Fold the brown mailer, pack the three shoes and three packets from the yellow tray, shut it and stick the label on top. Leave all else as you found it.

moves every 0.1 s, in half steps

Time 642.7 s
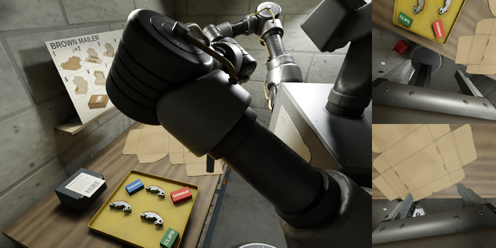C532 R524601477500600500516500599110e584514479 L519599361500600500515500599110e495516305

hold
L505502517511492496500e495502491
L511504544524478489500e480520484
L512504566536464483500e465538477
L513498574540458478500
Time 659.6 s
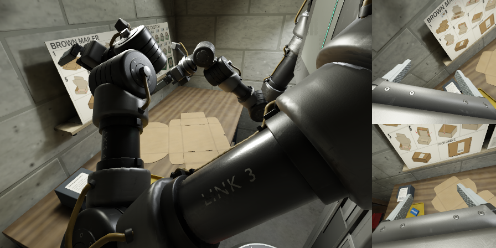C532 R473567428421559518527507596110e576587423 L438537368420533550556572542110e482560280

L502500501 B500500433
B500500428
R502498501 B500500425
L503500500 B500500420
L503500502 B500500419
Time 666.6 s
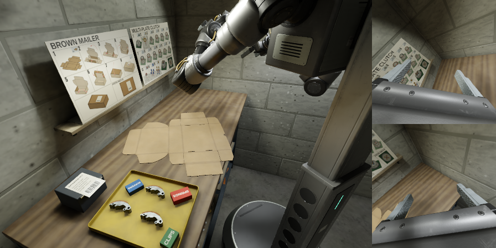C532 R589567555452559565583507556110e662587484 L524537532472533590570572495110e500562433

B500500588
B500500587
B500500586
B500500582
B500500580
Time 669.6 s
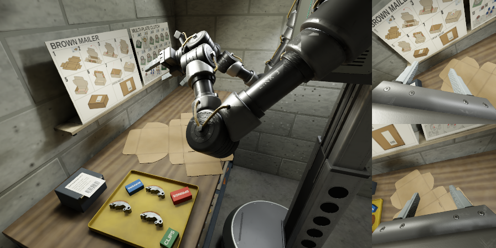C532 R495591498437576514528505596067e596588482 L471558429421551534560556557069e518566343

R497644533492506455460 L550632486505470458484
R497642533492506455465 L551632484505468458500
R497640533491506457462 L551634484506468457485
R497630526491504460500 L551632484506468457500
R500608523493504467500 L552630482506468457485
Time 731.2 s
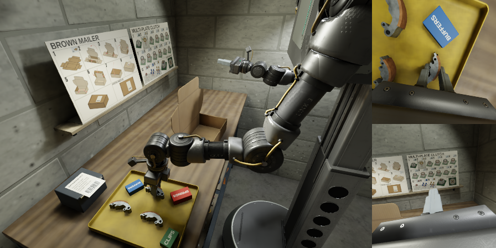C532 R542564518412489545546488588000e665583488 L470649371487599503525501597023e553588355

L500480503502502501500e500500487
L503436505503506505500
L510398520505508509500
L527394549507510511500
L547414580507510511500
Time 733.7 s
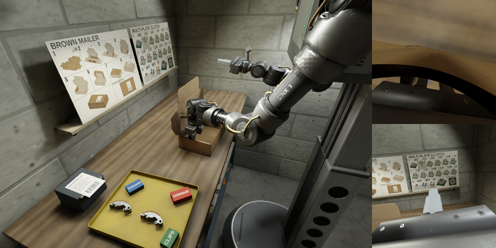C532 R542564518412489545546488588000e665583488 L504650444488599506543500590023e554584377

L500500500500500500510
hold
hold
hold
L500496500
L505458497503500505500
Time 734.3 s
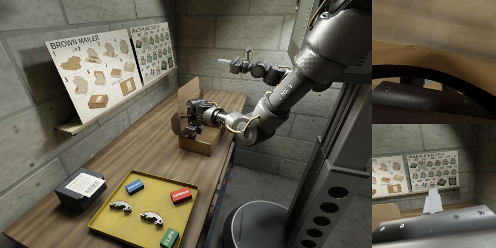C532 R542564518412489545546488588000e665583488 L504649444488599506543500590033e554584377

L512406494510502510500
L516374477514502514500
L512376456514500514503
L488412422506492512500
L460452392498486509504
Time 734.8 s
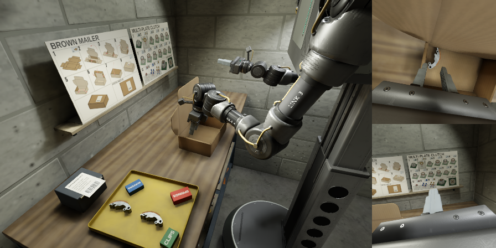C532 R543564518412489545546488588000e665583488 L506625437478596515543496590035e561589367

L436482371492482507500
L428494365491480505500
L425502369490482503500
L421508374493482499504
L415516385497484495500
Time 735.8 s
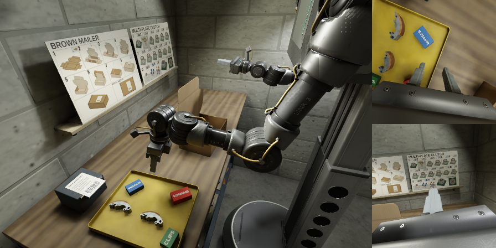C532 R542564518412489545546488588000e665583488 L467629381480598503517501598044e552587356

L405526392499486492500
L406526396501486493503
L413522404499486494500
L426518416499488494500
L454510448500492497500
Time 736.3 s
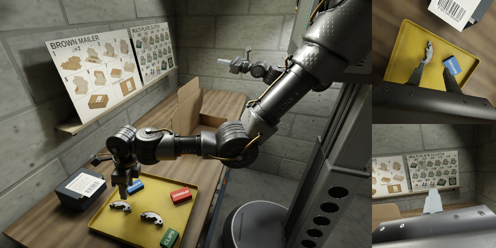C532 R542564518411489545546488588000e665583488 L447635357486599501507500600047e532577350

L479504475
L497500498
hold
hold
hold
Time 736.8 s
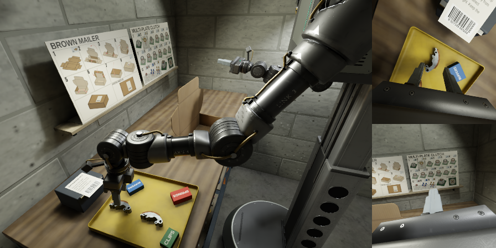C532 R542564518412489545546488588000e665583488 L444636354486599501505500600047e529575349

L492534501
L488564503500502500500
L486574502
L487560500500502500500
L492536501
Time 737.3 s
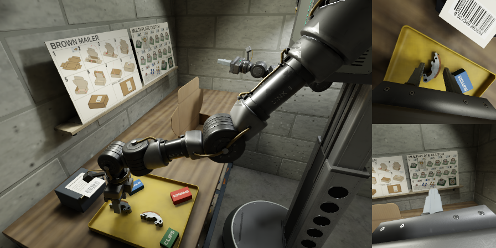C532 R542564518412489545546488588000e665583488 L442646354487599501506500600047e523571349

hold
hold
L503500500500500500469
hold
L500500500
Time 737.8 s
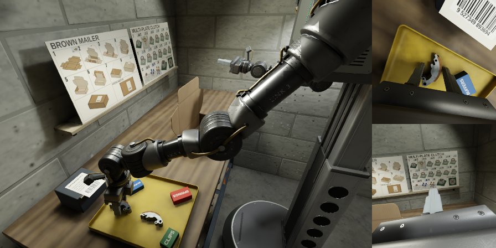C532 R542564518412489545546488588000e665583488 L441649355487599501506500600043e522570349

hold
hold
hold
hold
hold
L500500500500500500490
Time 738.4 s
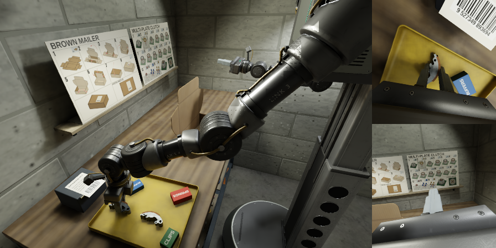C532 R542564518412489545546488588000e665583488 L441649355487599501506500600023e522570349

hold
Le495496483
Le491492473
Le485486468
Le481480470
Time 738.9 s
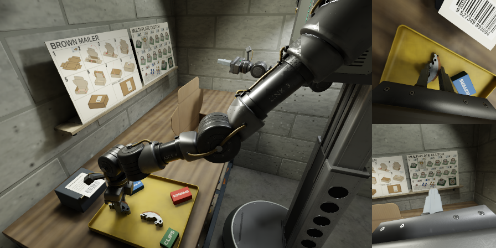C532 R542564518412489545546488588000e665583488 L441649355486599500506500600023e520569345

Le475474473
L502484501500502500500e484480472
L503440505499510504500e508504471
L512400517497518508500
L537396540495524509500
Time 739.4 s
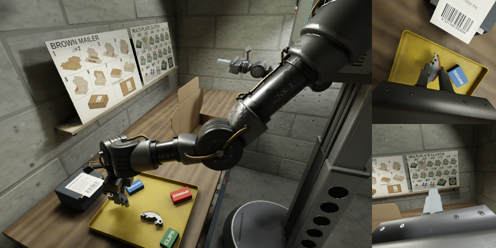C532 R542564517412489545546487588000e665583488 L443638357483599500514502599023e520568338

L563420565495524509500
L581450584495524506500
L588468595495522506500
L591478597495520506500
L593482599497520508500
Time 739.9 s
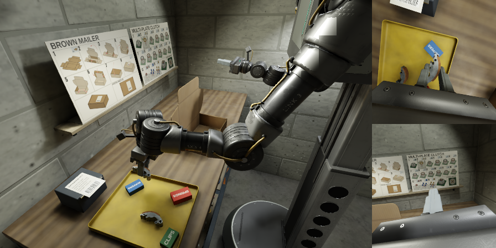C532 R542564518412489545546488588000e665583488 L462627377477597500531507595023e537581351

L596480598497520508500
L594480600495522509500
L593478599494522508500
L592480600497522508500
L592482603498522506500
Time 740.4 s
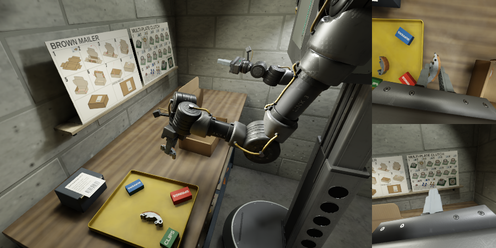C532 R542564518412489545546488588000e665583488 L482623398471596501545513588023e556587365

L588488605501524506500
L584492610508528503500
L582498613513530503500e530502524
L581500617514532501500
L580502619514532501500
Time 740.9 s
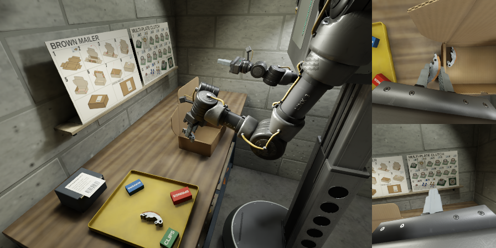C532 R542564518412489545546488588000e665583488 L504621427469594515565510575023e564589370

L578502620516534500500
L580502619517534501500
L578502617517534501500
L579502616514534501500
L581502617514534501500
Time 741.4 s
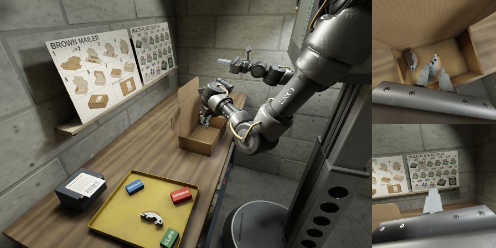C532 R542564517412489545546488588000e665583488 L523622455474591534583503555023e553586369

L577512612513532500500
L566540598505526497500
L549572577496520492500
L522602543483510489500e485472562
L503612515476504489500e496474560
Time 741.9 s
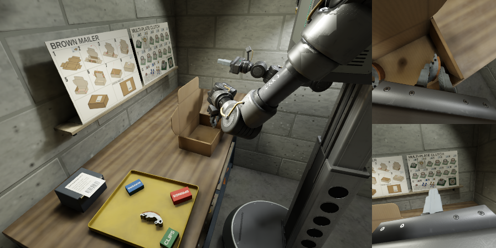C532 R542564518412489545546488588000e665583488 L535635473484592536591500541023e544579380

L494594498477498490500
L497568495485498493500
L499532494492498497500
hold
L500500497
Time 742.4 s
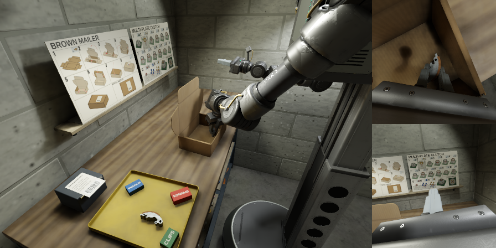C532 R542564518412489545546488588000e665583488 L535649472488596525591500542023e545576387

hold
hold
hold
L500502500500500500510
hold
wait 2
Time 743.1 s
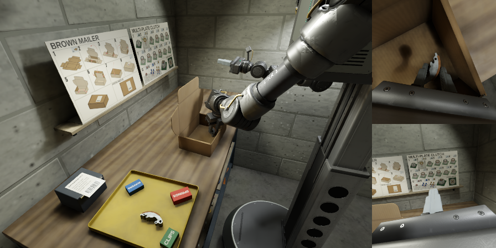C532 R542564518412489545546488588000e665583488 L535649472488596524591500542033e545576388

hold
L499500502e486490504
Le470478512
Le461470517
Le461466517
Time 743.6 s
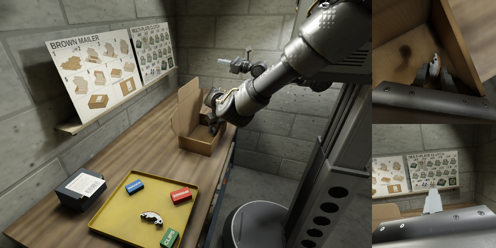C532 R542564518412489545546488588000e665583488 L535649473488596525591500542033e540572389

L501488498501494498500e466470514
L505442497504472498500e481490495
L508396493510448497500e508516481
L502376484512436497500
L493392477511438499500e548530494
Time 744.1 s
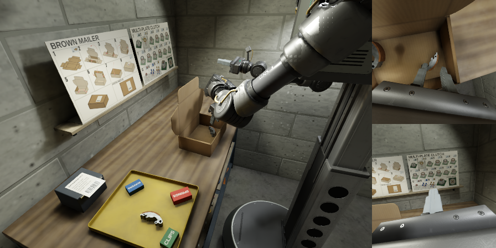C532 R542564518412489545546488588000e665583488 L536631471482595526573495568033e539572388

L489434481507458501500e517504511
L492472494e475476519
Le447458519
Le444450519
Le441444520
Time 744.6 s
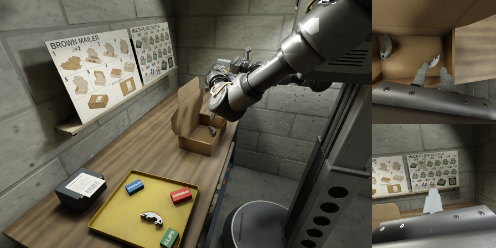C532 R542564518412489545546488588000e665583488 L534625469478594526563494577033e534568391

Le445442521
Le447438522
Le452434526
Le456430529
L495498493e459432523
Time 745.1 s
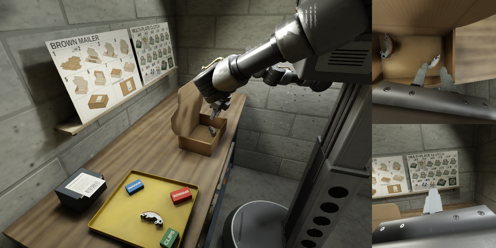C532 R542564518412489545546488588000e665583488 L534625469477594525563494577033e522553396

L471492456497494498500e453452488
L443486417495486496503e445474447
L421488387492482497500
L416492380494482498504
L418498382494482498500e443474407
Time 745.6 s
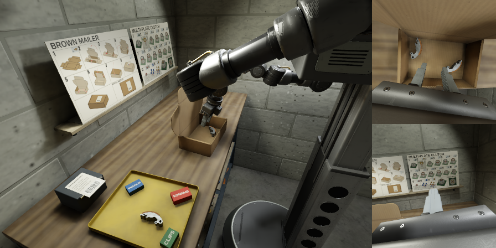C532 R542564518411489545546488588000e665583488 L522623451477595520555496583038e510546384

L419498386494480498500e447464410
L419498386491480498500e453466407
L419498383491482498500e465478399
L419500383491482498500e471480398
L420500381494482498503e478480396
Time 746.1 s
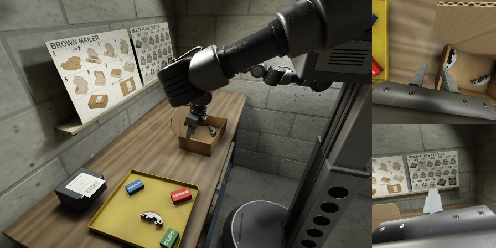C532 R542564518411489545546488588000e665583488 L500623420476597510540501592038e499539361

L427504379494482498500e485482389
L435508375495486496505e495484384
L447516374497488495500e504488378
L455522370499490494500e513490377
L460526367499490494500e520490378
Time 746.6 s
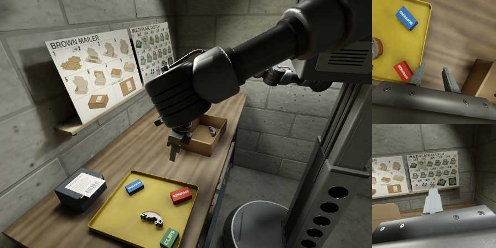C532 R542564518411489545546488588000e665583488 L487626390479598505530502595043e498536333

L462528368501490493500e526488386
L463528369501490493500e532488395
L463526369501490493504e533484404
L463526369499492494500
L462526371499492494500
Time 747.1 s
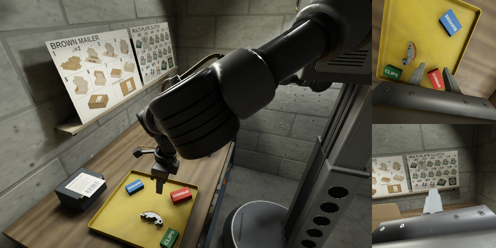C532 R542564518411489545546488588000e665583488 L478633359484599503522501597047e505533308

L468522386499492494500
L473518408501494496500
L485510445500496497500
hold
hold
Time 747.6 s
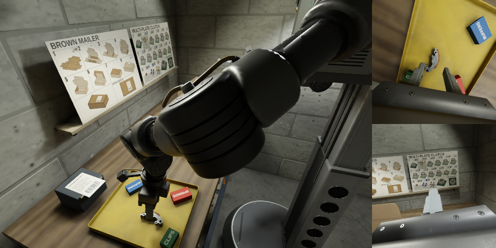C532 R542564517412489545546488588000e665583488 L473636343487599502519500598047e510531299

hold
hold
hold
L494532501
L489562501e495532532
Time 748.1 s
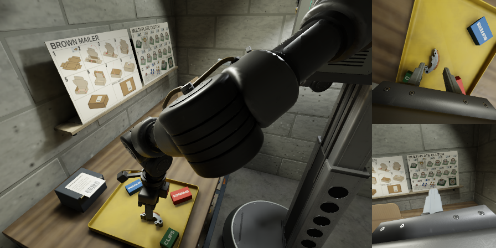C532 R542564517412489545546488588000e665583488 L472639343487599502519500598047e510532300

L488578503500502500500e495538539
L489562501e497532533
L494536501
hold
L500500500
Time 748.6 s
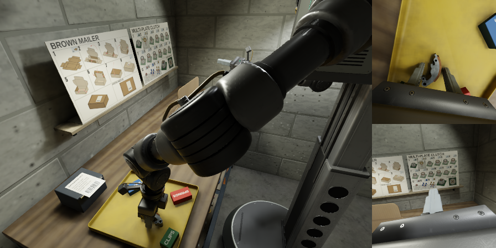C532 R542564518412489545546488588000e665583488 L471649344487599502519500598047e509539307

L500498500500500500469
hold
L499500502
hold
hold
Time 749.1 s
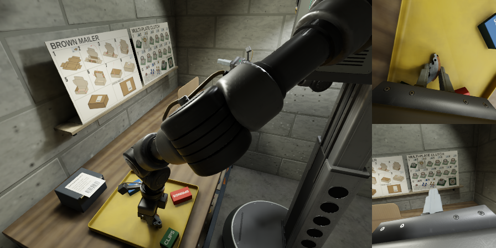C532 R542564518412489545546488588000e665583488 L470649344487599502519500598023e509539307

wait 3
L500500500500500500490
L500492500500500503500
L499450504501504511500
L500406516503508522500
L513392546502510532500
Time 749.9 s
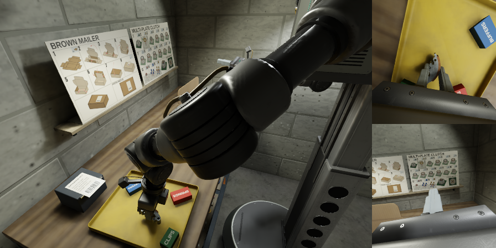C532 R542564518412489545546488588000e665583488 L470641345480598503522501598023e511534301

L532410579503512535500
L544440609502510532500e493504512
L547462621502510530500e482524542
L548474627502510530500e479538562
L552478625502510530500e482548575
